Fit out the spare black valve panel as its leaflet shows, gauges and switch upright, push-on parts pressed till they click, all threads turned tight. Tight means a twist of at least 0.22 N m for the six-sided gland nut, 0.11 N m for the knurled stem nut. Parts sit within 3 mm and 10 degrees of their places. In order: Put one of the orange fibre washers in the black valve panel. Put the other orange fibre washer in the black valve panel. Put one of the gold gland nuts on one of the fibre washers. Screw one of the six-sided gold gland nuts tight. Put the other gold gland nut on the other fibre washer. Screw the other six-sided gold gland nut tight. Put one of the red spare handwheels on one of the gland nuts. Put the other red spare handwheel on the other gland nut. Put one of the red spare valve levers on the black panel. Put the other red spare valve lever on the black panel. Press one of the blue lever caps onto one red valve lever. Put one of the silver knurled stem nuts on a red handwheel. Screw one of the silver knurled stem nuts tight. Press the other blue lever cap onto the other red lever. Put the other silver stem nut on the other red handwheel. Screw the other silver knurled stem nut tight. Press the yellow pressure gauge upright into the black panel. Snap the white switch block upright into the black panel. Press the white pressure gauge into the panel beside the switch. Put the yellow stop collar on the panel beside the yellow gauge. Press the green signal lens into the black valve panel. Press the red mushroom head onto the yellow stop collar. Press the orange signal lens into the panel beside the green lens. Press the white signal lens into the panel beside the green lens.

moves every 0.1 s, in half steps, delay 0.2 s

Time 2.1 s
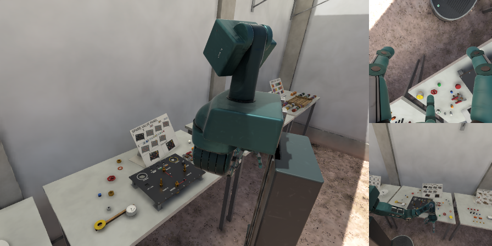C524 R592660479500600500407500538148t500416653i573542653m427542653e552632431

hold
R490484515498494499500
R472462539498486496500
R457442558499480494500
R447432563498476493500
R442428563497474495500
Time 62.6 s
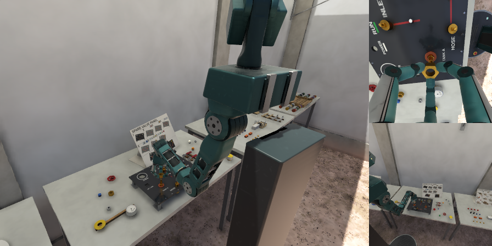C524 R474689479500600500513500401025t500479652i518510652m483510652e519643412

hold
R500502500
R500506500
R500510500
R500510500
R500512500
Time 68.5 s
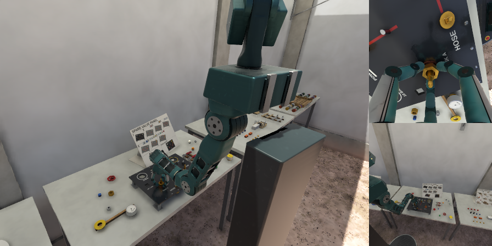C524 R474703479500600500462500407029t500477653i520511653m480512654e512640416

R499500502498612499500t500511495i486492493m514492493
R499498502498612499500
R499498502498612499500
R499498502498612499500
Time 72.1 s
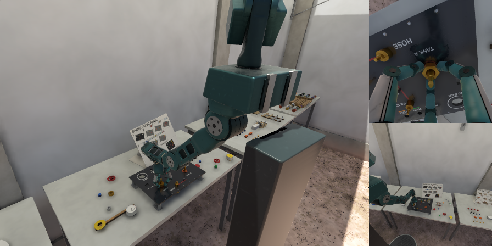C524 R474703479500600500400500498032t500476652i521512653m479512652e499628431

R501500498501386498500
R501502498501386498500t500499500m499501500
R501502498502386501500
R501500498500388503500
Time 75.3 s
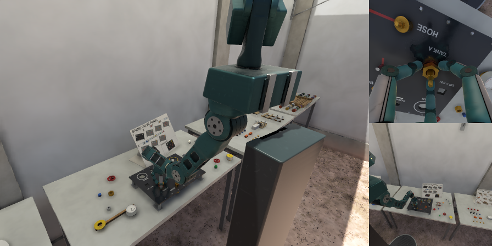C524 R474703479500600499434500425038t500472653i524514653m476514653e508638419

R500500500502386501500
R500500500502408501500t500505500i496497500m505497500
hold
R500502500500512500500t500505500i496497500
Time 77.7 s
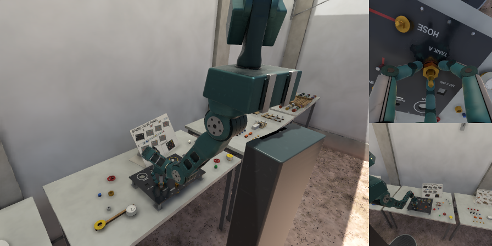C524 R474703479500600499434500424038t500472652i524514652m476514652e508637419

R501500498502386501500
R500500500502410501500t500504500i496497500m504498500
R500500500502456501500
R500502500499510502500t500504500i496497500m504498500
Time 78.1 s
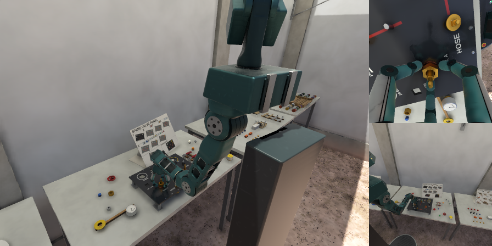C524 R474703479501600500506500400038t500473652i523514653m476514652e518643412

R500502500499564502500t500504500i495497500m504498500
R498502499499600502500t500499500i499500500m501500500
R498502499500612500500t500503498i494497497m506496497
R499502502501612498500t500508497i489494495m511494495
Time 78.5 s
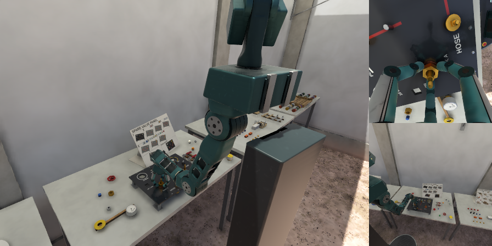C524 R474703479500600500471499404032t500476653i520512653m479512653e515641414

R499500502500612497500t500512496i486492493m514492494
R499500502498612499500m513492494
R499500502500612500500t500510496
R500498503500614500500
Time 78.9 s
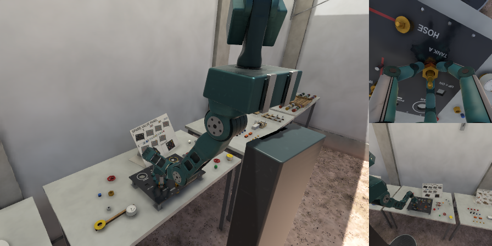C524 R474704478500600500411500455029t500477652i519511652m480511652e504634424

R500498503497614500500
R500498503497594500500t500505498i492496497m507496497
R502498501498554499500t500501500i499500500m501500500
R502498501498498499500t500499500i501500500m499500500
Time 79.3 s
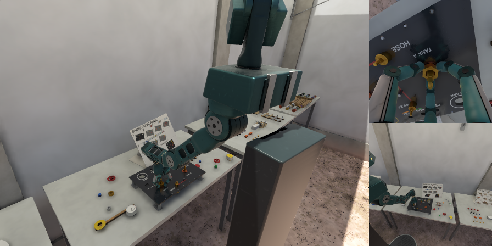C524 R474704479500600501405500530029t500477652i519511652m480511652e498624436

R502500501499440502500t500499500i501501500m499501500
R500500500499402502500t500498500m498501500
R500500497500388500500t500497500i502501499m497502500
R500500497501386498500i503502500
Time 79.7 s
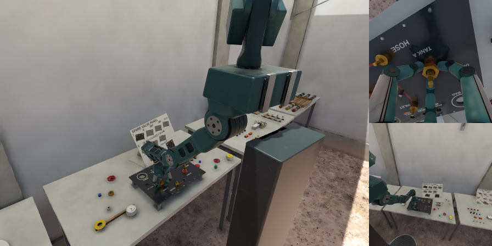C524 R474704479499600500400499498033t500475652i521512653m479512652e500628432

R501502498501386498500m498501500
R501502498500386500500t500499500i502501500
R501500498500386500500
R501500498502386501500
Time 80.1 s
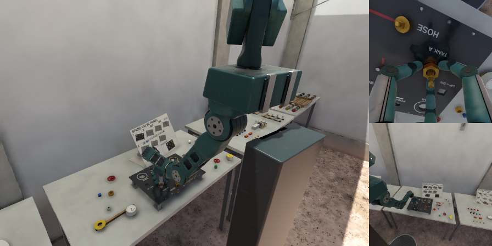C524 R474704479500600499427500432038t500473652i524514653m476514652e506635422

R501500498502386501500
R500500500502408501500t500505500i496498500m504498500
hold
Rt500505500i496498500m504498500
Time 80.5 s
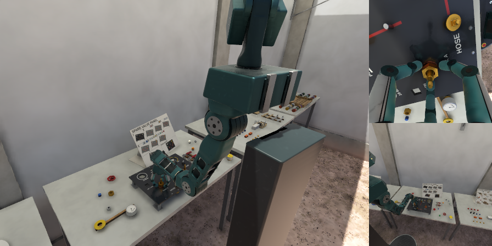C524 R474703479501600500507500400038t500473652i524514652m477514652e518643411

R500502500t500499500i496498500m501500500
Rt500502499i498499499m503498499
Rt500506498i493496497m508495497
Rt500509497i490494495m511494495
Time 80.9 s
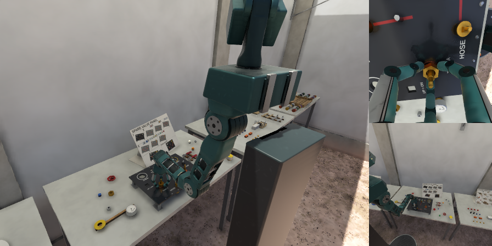C524 R474703479500600500511500401032t500476652i521512653m479512653e519643411

hold
R500500500500506500500
R500500500500542500500
R500500500499584502500
R500500500500606500500
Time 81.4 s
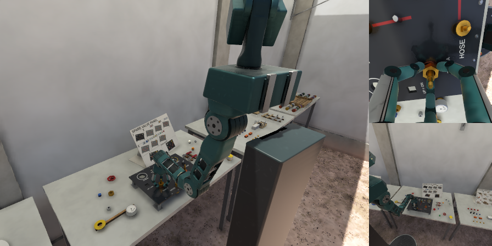C524 R474704479500600500506500400030t500477652i520512652m479512652e519643411

R500500500498610499500t500508497i490494496m511494495
R498500499498612499500t500509496i489494495m513493494
R499500502500612500500t500510495i487493494m514492493
R499500502500610500500t500510496
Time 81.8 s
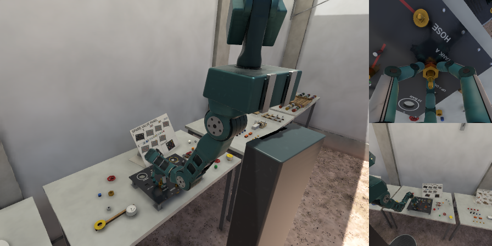C524 R474704479500600500428500431029t500477652i520511652m480512652e508637420

R499500502498610499500
R499500502498610499500
R499498502500606500500t500508497i490494495m511494495
R499498502499574502500t500503499i496498499m504498499
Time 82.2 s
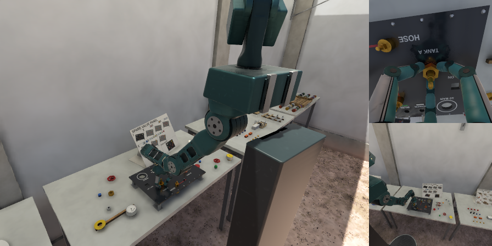C524 R474704479500600500400500495029t500478652i520511652m480512652e501630429

R499500502499530502500t500499500i501500500m499500500
R499500502499468502500
R499500502500416503500t500498500i501501500m498501500
R500502500500390500500t500498500i502501500m498501500
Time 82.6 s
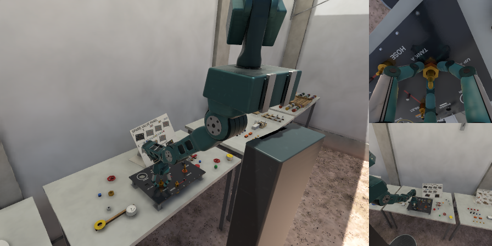C524 R474704479501600500406500534032t500476652i521512652m479512652e497622438

R500502497500386500500m498501500
R501500498500386500500t500498500m498501500
R501500498502386501500t500498500i501501500
R501500498502386501500
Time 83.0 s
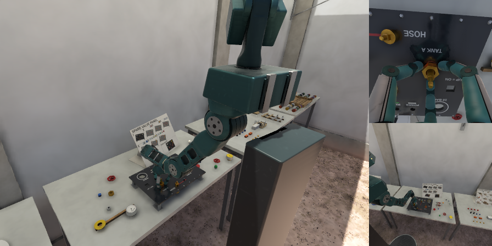C524 R474704479500600499414499448037t500474652i523513652m477513652e505634424

R501500498502386501500
R500500500502386501500
R500502500502392501500t500502500i498499500m502499500
R500500500502432501500t500505500i496498500m504498500
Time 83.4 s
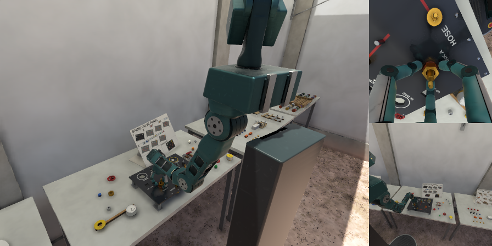C524 R474704479500600499481499402039t500472652i524514652m476514652e516641413

R502500501502482501500
R500502500500540500500t500504500i496498500m504498500
R498502499500586500500t500501500i499500500m501499500
R497500500500606500500t500504498i495497497m507496497
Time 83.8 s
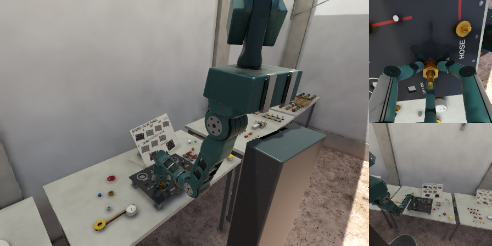C524 R475704479500600500507500400033t500476652i521512652m478513653e519643411

R499500502500610500500t500508497i490494495m510494495
R499500502500612500500t500511496i486492494m514492494
R500498500500612500500
R500498500498612499500
